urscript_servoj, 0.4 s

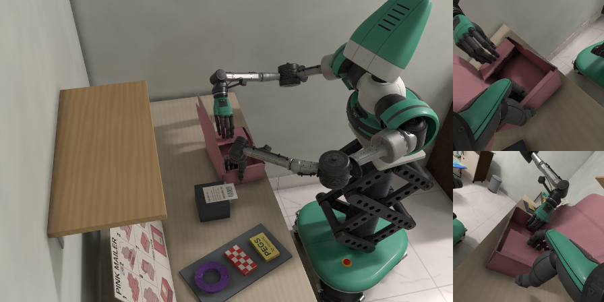R joints 59 37 -31 69 98 -90 -72, 571 -203 85, -1 24 -97, 4 97 24, 74, tips 15 3 124, 21 91 125, 4 92 125, -12 91 122, -28 93 108. L joints 91 19 -89 63 107 -69 -58, 573 21 39, 1 18 -98, 11 98 18, 3, tips 17 -37 124, 19 -57 124, 4 -54 122, -12 -58 120, -27 -55 109. Torso joints 199. Base. Camera 885 1206 1285, -16 -72 -67, -98 21 0
servoj([1.0355, 0.6464, -0.5404, 1.2040, 1.7052, -1.5684, -1.2527]) # right
rq_move(59) # right
set_thumb([0.015, 0.003, 0.124]) # right
set_index([0.021, 0.091, 0.125]) # right
set_middle([0.004, 0.092, 0.125]) # right
set_ring([-0.012, 0.091, 0.122]) # right
set_little([-0.028, 0.093, 0.108]) # right
servoj([1.5890, 0.3392, -1.5587, 1.0922, 1.8600, -1.2063, -1.0192]) # left
rq_move(247) # left
set_thumb([0.017, -0.037, 0.124]) # left
set_index([0.019, -0.057, 0.124]) # left
set_middle([0.004, -0.054, 0.122]) # left
set_ring([-0.012, -0.058, 0.120]) # left
set_little([-0.027, -0.055, 0.109]) # left
set_torso([0.199])
set_base([0.000, 0.000, 0.0000])

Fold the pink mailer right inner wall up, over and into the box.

servoj([1.1416, 0.5569, -0.6389, 1.0822, 1.6061, -1.6172, -1.3428]) # right
rq_move(137) # right
set_thumb([0.016, 0.027, 0.123]) # right
set_index([0.020, 0.077, 0.126]) # right
set_middle([0.004, 0.085, 0.125]) # right
set_ring([-0.012, 0.086, 0.122]) # right
set_little([-0.027, 0.088, 0.109]) # right
servoj([1.5869, 0.3334, -1.5594, 1.0842, 1.8595, -1.2053, -1.0240]) # left
rq_move(255) # left
set_thumb([0.011, -0.066, 0.110]) # left
set_index([0.020, -0.040, 0.117]) # left
set_middle([0.005, -0.047, 0.118]) # left
